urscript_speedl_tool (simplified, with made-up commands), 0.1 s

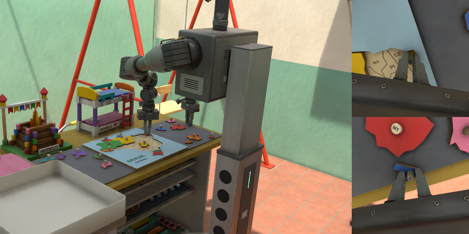R 129 767 2269, 0 100 0, -66 0 75, 21. L -104 762 2047, 0 100 0, 96 0 27, 10. Base. Camera 798, 2 31 95, 100 -7 0

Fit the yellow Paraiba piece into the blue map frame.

right: speedl(in_tool([0.000, 0.000, 0.000, 0.00, 0.00, 0.00]), a=5)
right: rq_move(255)
left: speedl(in_tool([0.004, 0.004, -0.005, 0.00, 0.00, 0.00]), a=5)
left: rq_move(206)
set_base([0.000, 0.000, 0.00])
